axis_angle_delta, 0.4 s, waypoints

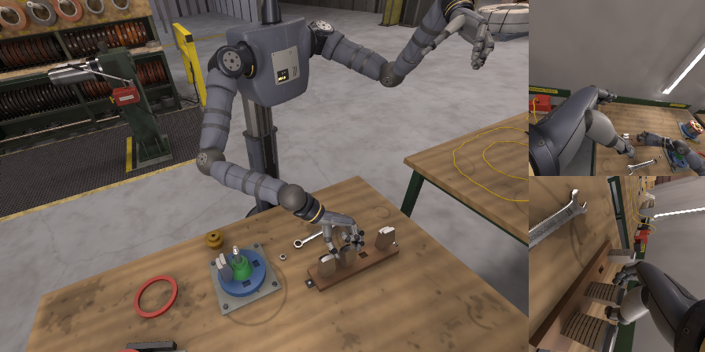R 651 -263 87, 63 -16 -76, 25 97 0, 47, tips 15 16 124, 24 78 125, 6 77 125, -10 40 66, -21 39 60. L 617 96 515, -4 -80 -59, -100 7 -2, 96, tips 15 12 123, 21 -106 124, 4 -106 125, -13 -107 122, -28 -104 102. Camera 886 -656 722, -65 42 -63, 61 79 -10

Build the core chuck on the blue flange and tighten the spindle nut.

right position: 0.0 0.0 0.0; rotation: -0.19 -0.98 0.03 0.1; gripper: 4.1; thumb: 0.0 0.4 0.0; index: 0.0 -0.4 0.0; middle: 0.0 -0.4 0.0; little: 0.1 0.0 -0.1
left position: -0.1 0.0 0.0
